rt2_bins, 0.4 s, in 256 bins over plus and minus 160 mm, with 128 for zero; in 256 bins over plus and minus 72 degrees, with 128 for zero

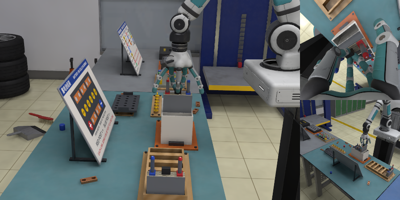R 421 -78 225, 0 0 -100, -8 -100 0, 8, tips 0 -12 146, 89 -29 145, 7 10 146, -7 10 146, -89 -29 145. Base. Camera 587 1311 684, -4 -94 -34, -100 4 1

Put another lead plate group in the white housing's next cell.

0 128 127 89 128 128 128 242 128 128 128 128 128 128 128 128 128 128 128 128 128 128 128 128 128 128
